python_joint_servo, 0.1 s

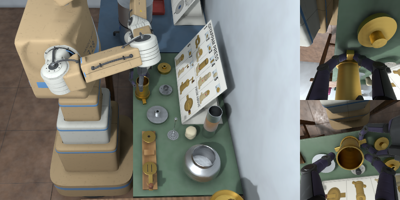R joints 101 -11 -113 94 -65 8 116, 305 -10 99, 0 0 -100, 18 98 0, 70, tips 0 -43 146, 0 43 146. L joints 72 25 -113 113 -32 -31 -4, 296 40 15, 15 -49 -86, 95 30 0, 11, tips 0 14 145, 0 -14 146. Torso joints 498. Base. Camera 277 -942 1219, 4 59 -80, 100 -3 3
right.servo_j([1.757, -0.201, -1.971, 1.641, -1.128, 0.131, 2.019])
right.gripper.move(0.070)
right.move_thumb(0.000, -0.043, 0.146)
right.move_index(0.000, 0.043, 0.146)
left.servo_j([1.252, 0.437, -1.971, 1.979, -0.558, -0.542, -0.075])
left.gripper.move(0.011)
left.move_thumb(0.000, 0.014, 0.145)
left.move_index(0.000, -0.014, 0.146)
torso.move(0.498)
base.move(0.000, 0.000, 0.000)

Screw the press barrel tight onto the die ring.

right.servo_j([1.771, -0.205, -1.985, 1.642, -1.111, 0.144, 1.946])
right.gripper.move(0.069)
left.servo_j([1.250, 0.435, -1.970, 1.976, -0.557, -0.544, -0.076])
left.gripper.move(0.000)
left.move_thumb(0.000, -0.013, 0.130)
left.move_index(0.000, 0.021, 0.126)
